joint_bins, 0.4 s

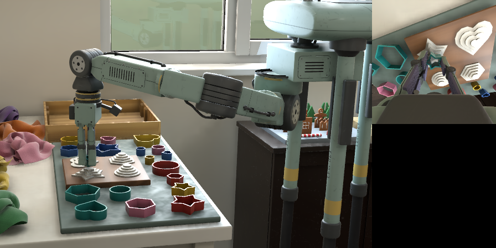R joints -51 105 83 94 -105 -96 -27, 752 20 83, 0 0 -100, -30 -95 0, 29. Torso joints 619. Base. Camera 872 1527 547, -24 -94 -24, -97 24 2

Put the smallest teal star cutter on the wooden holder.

127 125 130 130 131 130 127 49 128 128 128 128
